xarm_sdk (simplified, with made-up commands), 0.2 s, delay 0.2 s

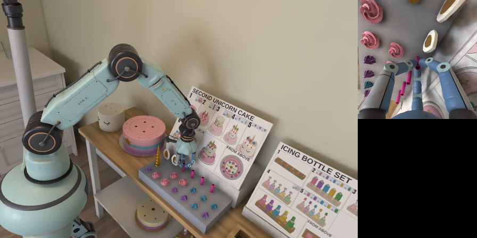R 514 -89 41, 0 0 -100, 97 25 0, 6, tips 0 -10 146, 10 6 146, -10 6 146. Base. Camera 58 -828 845, 41 74 -54, 90 -43 8
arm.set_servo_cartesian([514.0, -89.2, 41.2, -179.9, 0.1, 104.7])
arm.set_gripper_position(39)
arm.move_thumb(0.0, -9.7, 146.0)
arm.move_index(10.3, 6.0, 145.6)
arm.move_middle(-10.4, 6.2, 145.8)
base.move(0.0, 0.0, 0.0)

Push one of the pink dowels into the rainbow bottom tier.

arm.set_servo_cartesian([514.2, -89.1, 90.8, -179.9, 0.1, 104.7])
arm.set_gripper_position(0)
arm.move_thumb(0.0, 0.0, 140.7)
arm.move_index(-2.2, -1.0, 138.0)
arm.move_middle(2.5, -1.4, 138.0)
base.move(0.0, -0.2, 0.0)
